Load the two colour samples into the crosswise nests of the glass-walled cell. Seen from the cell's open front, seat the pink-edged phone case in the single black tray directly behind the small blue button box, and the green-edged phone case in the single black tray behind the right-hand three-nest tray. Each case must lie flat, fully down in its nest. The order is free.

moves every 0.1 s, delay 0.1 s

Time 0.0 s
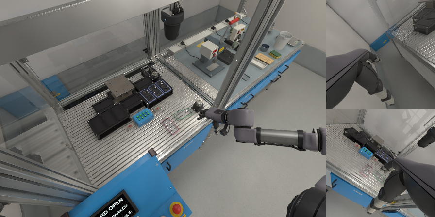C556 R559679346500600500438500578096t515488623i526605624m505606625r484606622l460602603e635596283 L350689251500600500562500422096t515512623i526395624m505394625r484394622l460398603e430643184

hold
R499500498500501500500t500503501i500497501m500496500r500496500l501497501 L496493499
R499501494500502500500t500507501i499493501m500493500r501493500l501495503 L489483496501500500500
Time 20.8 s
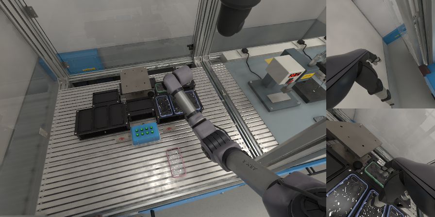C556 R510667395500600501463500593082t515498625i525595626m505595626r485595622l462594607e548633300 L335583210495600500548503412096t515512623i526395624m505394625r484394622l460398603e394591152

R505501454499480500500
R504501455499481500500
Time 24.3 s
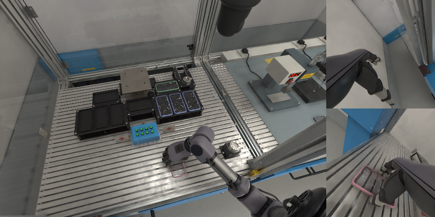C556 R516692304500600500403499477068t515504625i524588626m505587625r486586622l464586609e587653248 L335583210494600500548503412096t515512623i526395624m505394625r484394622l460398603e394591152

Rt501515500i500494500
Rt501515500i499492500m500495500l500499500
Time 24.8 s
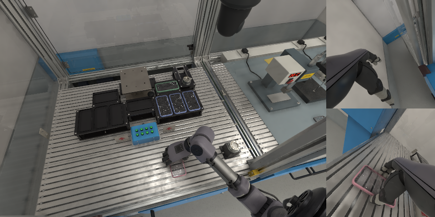C556 R516691304500600500403500477066t515507625i524587626m505587625r486587622l465582609e587653249 L335583210494600500548503412096t515512623i526395624m505394625r484394622l460398603e394591152

R497473506500507501500
R494468510500514500500
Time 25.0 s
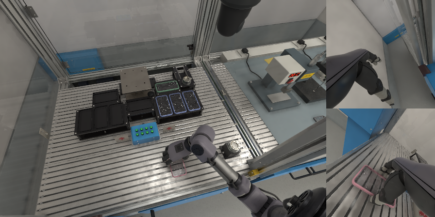C556 R516688304500600500402500478065t515507625i524587626m505587625r486587622l465582609e588652250 L335583210494600500548503412096t515512623i526395624m505394625r484394622l460398603e394591152

R489470516500518500500
R485474521500519500500
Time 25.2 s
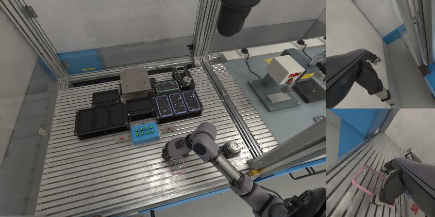C556 R515680307500600500400500491065t515507625i524587626m505587626r486587622l465582609e586653252 L335583210495600500548503412096t515512623i526395624m505394625r484394622l460398603e394591152

R483478525500519500500
R483481526500519500500
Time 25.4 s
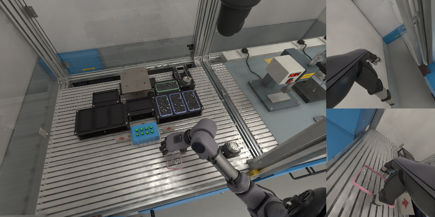C556 R511675311499600500400499504065t515507624i524587626m505587626r486587622l465582609e581654254 L335583210494600500548503412096t515512623i526395624m505394625r484394622l460398603e394591152

R481484527500519500500
R480486528500519500500
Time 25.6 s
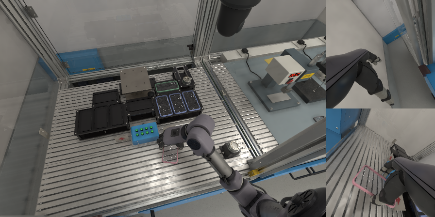C556 R508671317499600499402499519065t515507624i524587626m505587626r486587622l465582609e573655256 L335583210494600500548503412096t515512623i526395624m505394625r484394622l460398603e394591152

R479490528500519500500
R479494529501519499500
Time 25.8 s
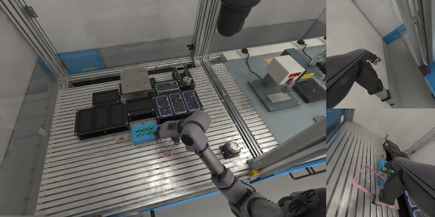C556 R503669323499600499405499532065t515507624i524587626m505587626r486587622l465582609e565655257 L335583210494600500548503412096t515512623i526395624m505394625r484394622l460398603e394591152

R478497529501519499500
R477499528501519500500
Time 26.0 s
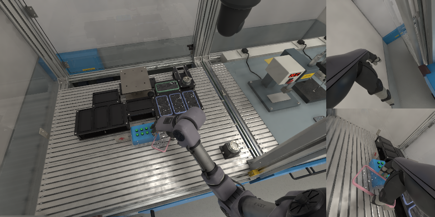C556 R500668328499600499409500542065t515507624i524587626m505587626r486587622l465582609e560655258 L335583210494600500548503412096t515512623i526395624m505394625r484394622l460398603e394591152

R477500529501519500500t502514500
R477501529501519499500
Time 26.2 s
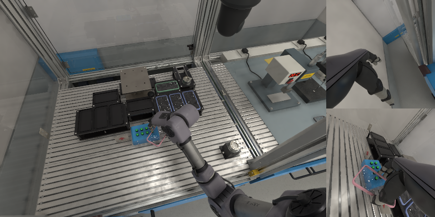C556 R495667334499600499416500554065t515507624i524587626m505587626r486587622l465582609e551654259 L335583210494600500548503412096t515512623i526395624m505394625r484394622l460398603e394591152

R477500529501519499500
R477500529501519500500
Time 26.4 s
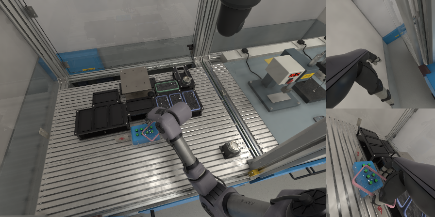C556 R490668341500600499427500568065t516507625i524587626m505587626r486587622l465582609e540651262 L335583210494600500548503412096t515512623i526395624m505394625r484394622l460398603e394591152

R478500529501519500500
R478501529501519499500
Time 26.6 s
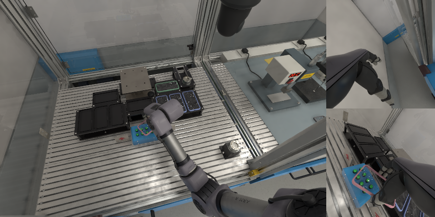C556 R486667346499600499434500575065t516507625i524587626m505587626r486587622l465582609e537650264 L335583210494600500548503412096t515512623i526395624m505394625r484394622l460398603e394591152

R478501530501519499500
R479501531501519500500
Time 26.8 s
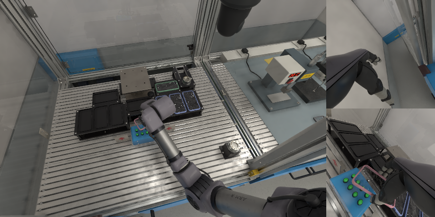C556 R482667352500600499445500584065t516507625i524587626m505587626r486587622l465582609e531647267 L335583210494600500548503412096t515512623i526395624m505394625r484394622l460398603e394591152

R482500532501519500500
R483501533501518500500
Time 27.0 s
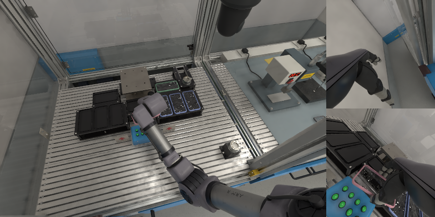C556 R476668360500600499461500592065t516507625i524587626m505587626r486587622l465582609e524642273 L335583210494600500548503412096t515512623i526395624m505394625r484394622l460398603e394591152

R484502533501514500500t500514499
R486504532501508500500
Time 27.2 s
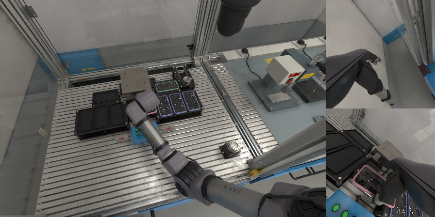C556 R473668367500600499473500596065t516507625i524587626m505587626r486587622l465582609e521637279 L335583210494600500548503412096t515512623i526395624m505394625r484394622l460398603e394591152

R490506526
R493508520
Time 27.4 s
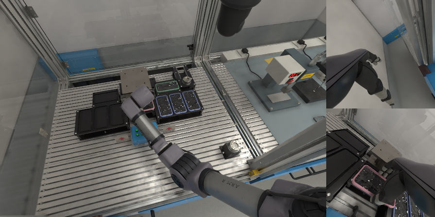C556 R470668374500600500477500597065t516507625i524587626m505587626r486587622l465582609e519633283 L335583210494600500548503412096t515512623i526395624m505394625r484394622l460398603e394591152

R497510511500500500500
R499509504
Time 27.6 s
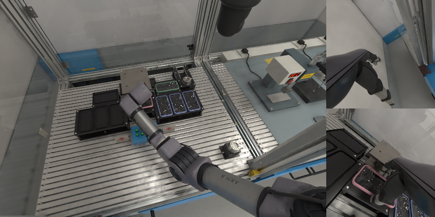C556 R469670377500600500477500597065t516507624i524587626m505587626r486587622l465582609e518631286 L335583210494600500548503412096t515512623i526395624m505394625r484394622l460398603e394591152

R500507500
R500504499501500500500
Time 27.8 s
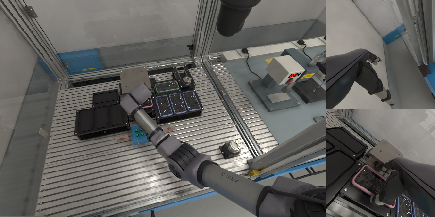C556 R468671378500600499477501597065t516507624i524587626m505587626r486587622l465582609e518631286 L335583210494600500548503412096t515512623i526395624m505394625r484394622l460398603e394591152

hold
hold
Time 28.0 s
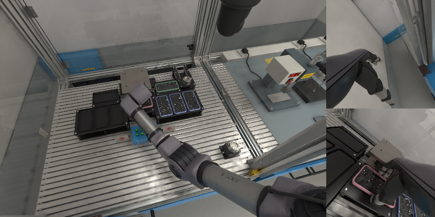C556 R469672378500600500477500597065t516507624i524587626m505587626r486587622l465582609e518631286 L335583210494600500548503412096t515512623i526395624m505394625r484394622l460398603e394591152

hold
R500502501
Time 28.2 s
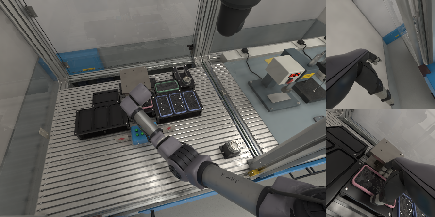C556 R468672378500600500477500597065t516507624i524587626m505587626r486587622l465582609e518631286 L335583210494600500548503412096t515512623i526395624m505394625r484394622l460398603e394591152

R499503501t500511500i500494500m500496500
R499503501t500504500i500498500m500499500r500499500
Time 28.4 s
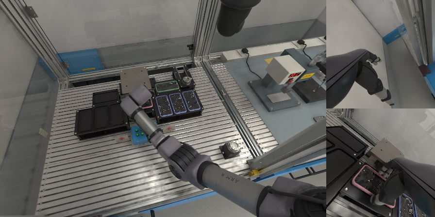C556 R468673378500600500477500597066t515507624i524587626m505587626r486587622l465582609e518631286 L335583210494600500548503412096t515512623i526395624m505394625r484394622l460398603e394591152

R499502500t500499500i500501500m500501500r500501500
R500502500l500501500
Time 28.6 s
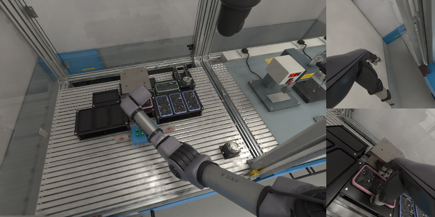C556 R468674378500600500477500597067t515506624i524587625m505588626r486587622l465582609e518631286 L335583210494600500548503412096t515512623i526395624m505394625r484394622l460398603e394591152

Ri500501500m500501500r500502500l500502500
Rt500499500i500501500m500501500
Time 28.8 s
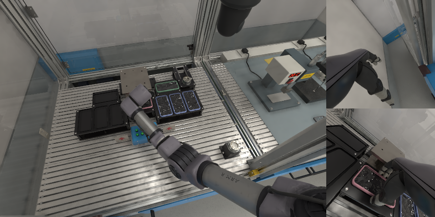C556 R468674378500600500477500597069t515505624i524588625m505588626r486588622l465582609e518631286 L335583210494600500548503412096t515512623i526395624m505394625r484394622l460398603e394591152

R500499500t500497500i500503500m500504500r500503500l499503500
Rt500497500m500504500r500503500
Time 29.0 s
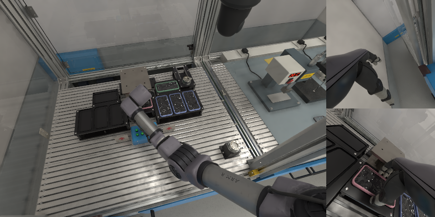C556 R468674378500600500477500597070t515504624i524589626m505589626r485589622l464584609e518631286 L335583210494600500548503412096t515512623i526395624m505394625r484394622l460398603e394591152

Rm500505500
Rl500501500
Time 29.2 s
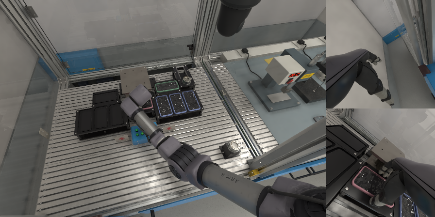C556 R468674378500600500477500597075t515502624i525591626m505592626r485591622l464586609e518631286 L335583210494600500548503412096t515512623i526395624m505394625r484394622l460398603e394591152

R500499501
R500498501
R500492501
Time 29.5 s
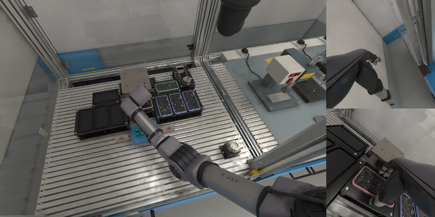C556 R468674378500600500477500597075t515502624i525591626m505592626r485591622l464586609e518631286 L335583210494600500548503412096t515512623i526395624m505394625r484394622l460398603e394591152

R501486500m500502499
R505480495m500502499
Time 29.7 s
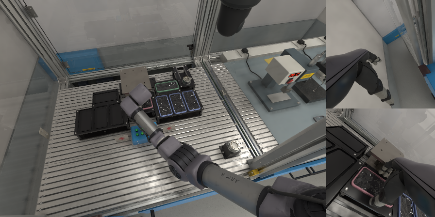C556 R468671378500600501477499597076t515502624i525591626m505593626r485591622l464586609e518631286 L335583210494600500548503412096t515512623i526395624m505394625r484394622l460398603e394591152

R511480490t500498500i500502500m500502499r500503500l499503500
R523482485500503500500t500496500i500504500m500502500r500504500l499507498
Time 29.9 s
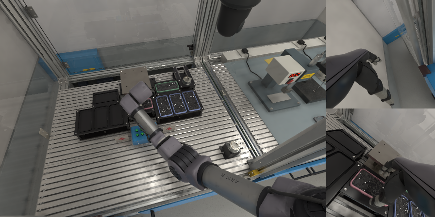C556 R470666376499600501477499597077t515501624i525592626m505594625r485592622l464587609e519633284 L335583210494600500548503412096t515512623i526395624m505394625r484394622l460398603e394591152

R535485483500505500500t500497500l499507498
R543489482499506500500
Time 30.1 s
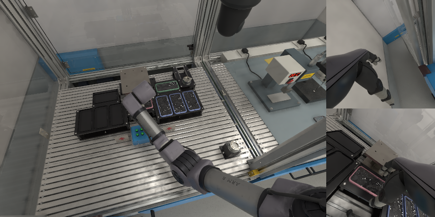C556 R475664373499600501480499598081t515499624i525594626m505595625r485594622l463591608e521635282 L335583210494600500548503412096t515512623i526395624m505394625r484394622l460398603e394591152

R546493482499506499500
R547494482499507499500
